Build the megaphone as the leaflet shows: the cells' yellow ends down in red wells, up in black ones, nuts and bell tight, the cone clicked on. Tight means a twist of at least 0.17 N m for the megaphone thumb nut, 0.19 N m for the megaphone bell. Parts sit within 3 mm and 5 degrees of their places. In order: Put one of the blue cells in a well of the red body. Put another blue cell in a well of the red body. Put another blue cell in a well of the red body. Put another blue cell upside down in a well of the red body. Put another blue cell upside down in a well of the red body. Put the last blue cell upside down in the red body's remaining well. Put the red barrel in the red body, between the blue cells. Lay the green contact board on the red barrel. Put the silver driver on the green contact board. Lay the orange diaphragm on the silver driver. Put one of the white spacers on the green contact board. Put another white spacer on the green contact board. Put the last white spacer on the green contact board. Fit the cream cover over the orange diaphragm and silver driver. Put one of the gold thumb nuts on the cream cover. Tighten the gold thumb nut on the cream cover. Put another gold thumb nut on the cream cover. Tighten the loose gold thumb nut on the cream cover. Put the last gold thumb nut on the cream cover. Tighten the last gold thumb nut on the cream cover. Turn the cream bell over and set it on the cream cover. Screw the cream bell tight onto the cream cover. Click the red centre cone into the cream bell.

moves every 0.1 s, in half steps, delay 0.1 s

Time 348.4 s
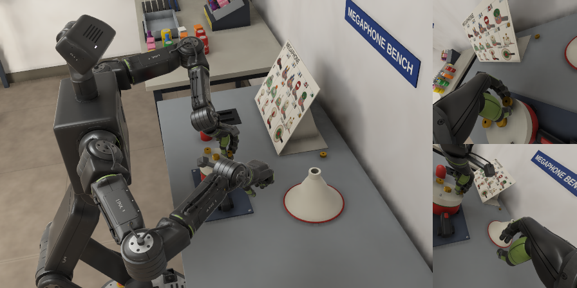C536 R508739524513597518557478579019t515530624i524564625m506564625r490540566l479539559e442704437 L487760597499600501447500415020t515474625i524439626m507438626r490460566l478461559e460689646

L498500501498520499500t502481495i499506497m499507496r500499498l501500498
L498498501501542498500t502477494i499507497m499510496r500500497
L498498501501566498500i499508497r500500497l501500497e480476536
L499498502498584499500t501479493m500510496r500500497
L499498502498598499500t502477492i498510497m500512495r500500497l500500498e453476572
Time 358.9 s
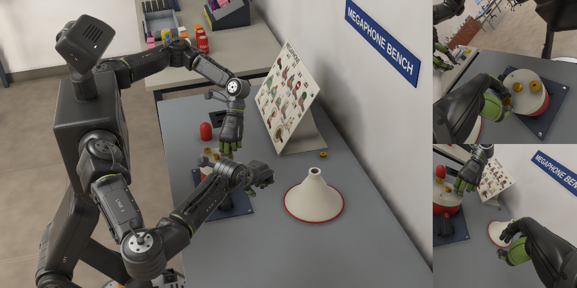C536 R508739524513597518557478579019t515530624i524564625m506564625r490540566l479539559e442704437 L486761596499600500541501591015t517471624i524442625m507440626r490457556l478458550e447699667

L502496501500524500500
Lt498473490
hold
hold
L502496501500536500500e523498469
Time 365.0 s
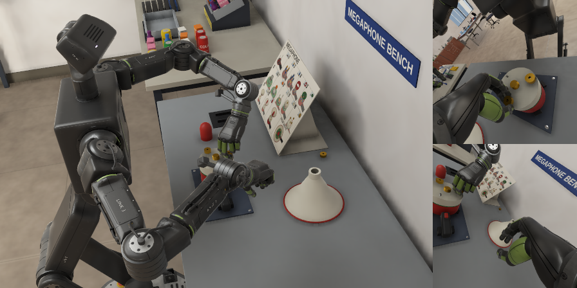C536 R508739524513597518557478579019t515530624i524564625m506564625r490540566l479539559e442704437 L487760596499600500557500582014t518471624i525439625m506443624r491460561l480461555e450699663

L495498503500516500500i497515494l500500498
L495498503500536500500t497477491r500499497l500499498
L495498505502548501500e525496463
L495498505502552501500
L495498505500554500500r499499499l500499499
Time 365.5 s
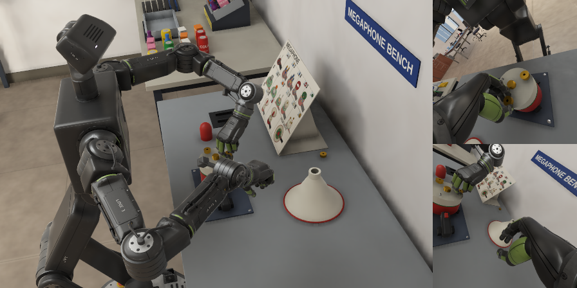C536 R508739524513597518557478579019t515530624i524564625m506564625r490540566l479539559e442704437 L487760596499600500580501560014t518471623i525439625m506443624r491459557l479460552e455699656

L494498507500552500500
L494496507501536498500
L496496505502516499500i497514495r500498499l500499499
hold
hold
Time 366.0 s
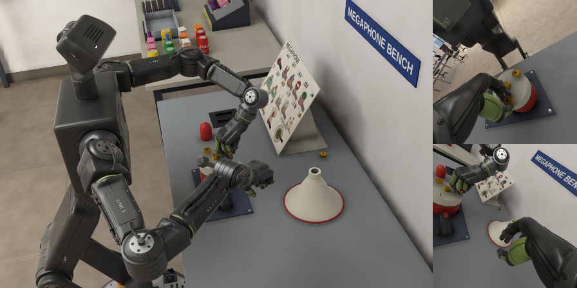C536 R508739524513597518557478579019t515530624i524564625m506564625r490540566l479539559e442704437 L486760596499600500593500537014t518471623i525439625m506443624r490457556l478458551e458699651

L495498509500516500500t496477491e505492489
L495498511500530500500e512490478
L495498511500536500500
L495498509502534499500
L497498510502522499500t495477492
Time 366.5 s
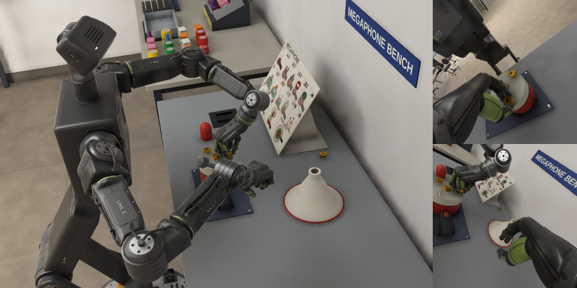C536 R508739524513597518557478579019t515530624i524564625m506564625r490540566l479539559e442705437 L486760596499600500599501515014t518471623i525440625m506443624r490457556l478458551e460698647

hold
hold
L497498503500500500500
hold
Lt493476491i497513495
hold
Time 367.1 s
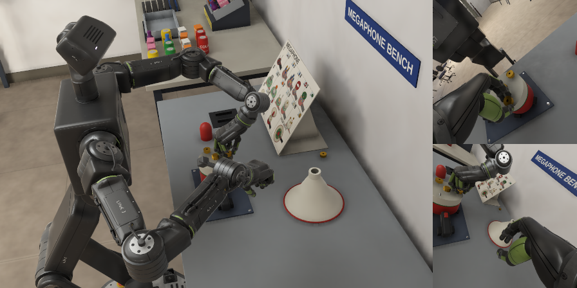C536 R508739524513597518557478579019t515530624i524564625m506564625r490540566l479539559e442705437 L486760596499600500599502512014t518471624i525440625m506444624r490457556l478458551e460698646

L498498501500500500500
hold
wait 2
L498498501500500500500
Lt492476491
hold
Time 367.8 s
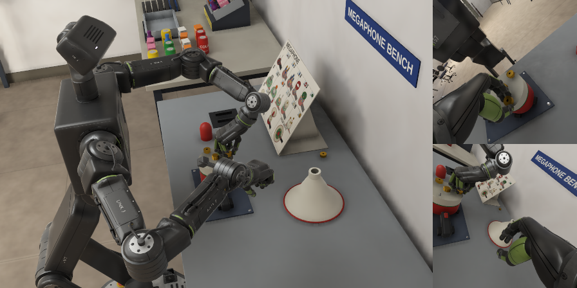C536 R508739524513597518557478579019t515530624i524564625m506564625r490540566l479539559e442704437 L486760596498600499599502513014t517471624i525439625m506444624r490457556l478458551e460699646

hold
hold
L497498503t495487496i498507498m500505498
L495498509501502498500t500499500i500501500m500501500
L497496512503504497500t506504501i500498500m500497500
L499498512t506505500i500496500m500495500
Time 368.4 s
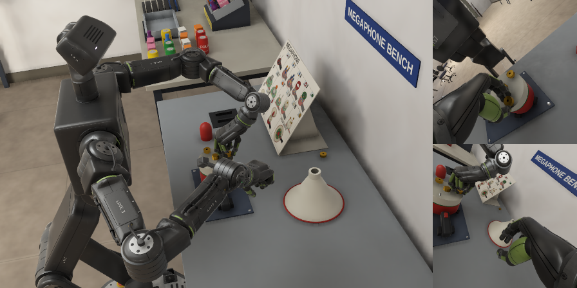C536 R508739524513597518557478579019t515530624i524564625m506564625r490540566l479539559e442704437 L486760596499600500599501511016t514472624i525438626m506443624r490457556l478458551e460698646

Lt504507500i500492499m500488500r500501502l500501501
L497498510t500506500i499493499m501487500r500502504l500502504
Lt499501501i499496500m501489500r500503505l500501503
Lt498498500m501491501r500501506l501501505
L496494499t499497501
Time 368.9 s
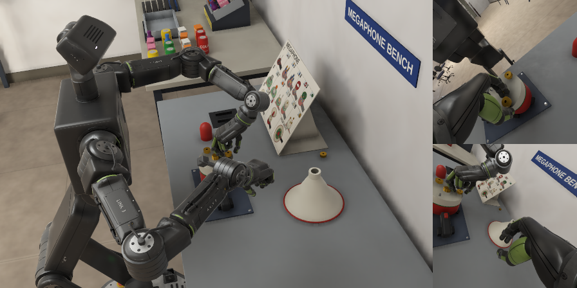C536 R508739525513597518557478579019t515530624i524564625m506564625r490540566l479539559e442704437 L486760598499600501599501511032t516477624i524430625m506431624r490460561l478460555e460698646

L496484499m500494502r500499503l500500503
L496474501m500496502r500500502l500500502
L497468503m500502501r500500502l500500502
L498474501m500505500
L498486501r500501501
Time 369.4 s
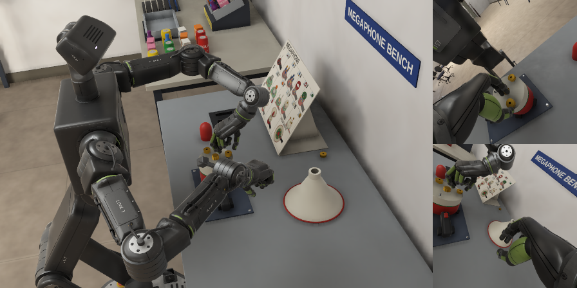C536 R508739524513597518557478579019t515530624i524564625m506564625r490540566l479539559e442704437 L486754597499600501599501511031t516476625i524431625m507428626r490459565l478460559e460695647

Lm500503499l500501501
hold
Lm500501500
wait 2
Re500486500 L499466502l501500500e501476498
L499434502e501458498
L498426501
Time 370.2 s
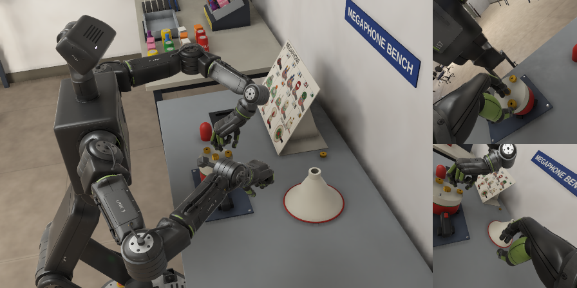C536 R508738524513597518557478579019t515530624i524564625m506564625r490540566l479539559e442702437 L486749597499600501599501511030t516476625i524431625m507431625r490460566l479461560e460690647

L495442503
L498462501
hold
L498498501
hold
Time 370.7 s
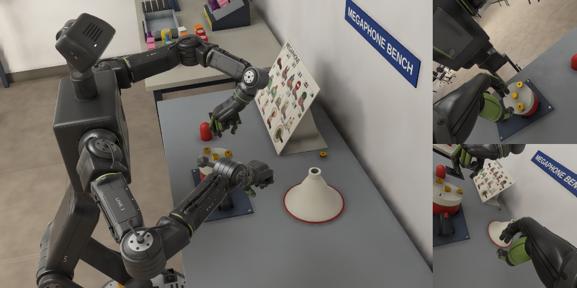C536 R508739524513597518557478579019t515530624i524564625m506564625r490540566l479539559e442703437 L486739597499600501599501511030t516476625i524431625m507431625r490460566l479461560e459687647

hold
B505494494
B514485483
B524474470
B532465461
B537458454
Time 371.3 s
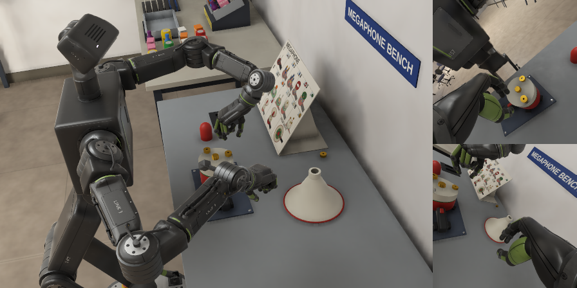C536 R513738512515598517561478576019t515530624i524564625m506564625r490540566l479539559e443703425 L495738586500600500600500504030t516476625i524431625m507431625r490460566l479461560e477687632

B539456451
B538456452
B535460456
B530467462
B522476472
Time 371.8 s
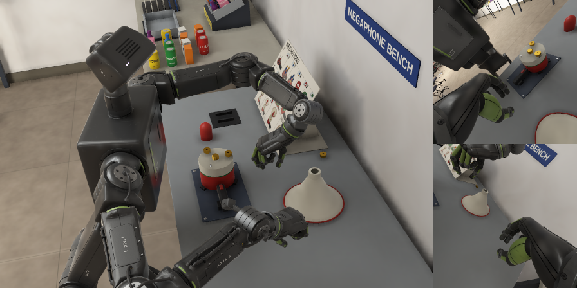C536 R526739468517597515574478564019t515530624i524564625m506564625r490540566l479539559e441703398 L523739544499600501599501487030t516476625i524431625m507431625r490460566l479461560e510687598

B512487485
hold
hold
hold
hold
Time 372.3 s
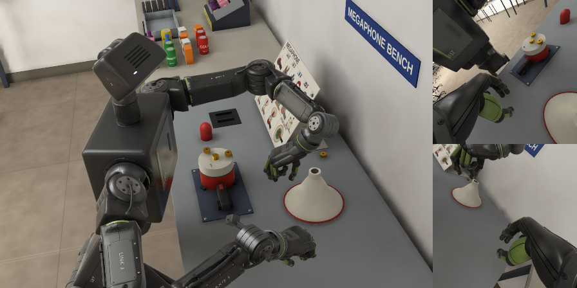C536 R527738461518597514576478561019t515530624i524564625m506564625r490540566l479539559e441703394 L526739537500600501599500483030t516476625i524431625m507431625r490460566l479461560e515687592

hold
hold
hold
hold
hold
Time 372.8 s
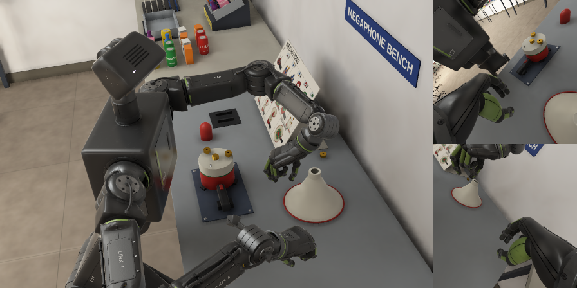C536 R528739459517597514576478561019t515530624i524564625m506564625r490540566l479539559e441703394 L527739536499600501599501483030t516476625i524431625m507431625r490460566l479461560e515687591

hold
L506500510500482500500t499506500i500494500m500494500
L513504520500464500500
L520506532500448500500
L522506539500438500500e486504560
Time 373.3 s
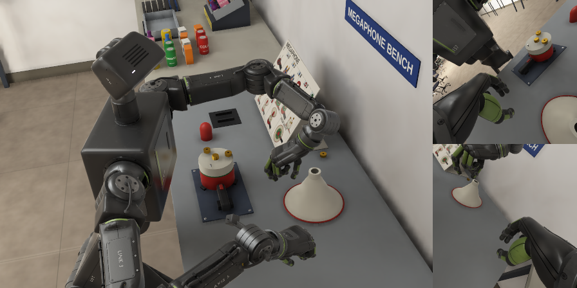C536 R528739459517597514576478561019t515530624i524564625m506564625r490540566l479539559e441703394 L529740539499600501600501501040t515481625i524425625m507426625r490460566l479461560e514688598

L524504542500432500500e479500569
L522504539500432500500e478506566
L522506539500432500500e473506567
L524508540500432500500e470502566
L524504540499434498500
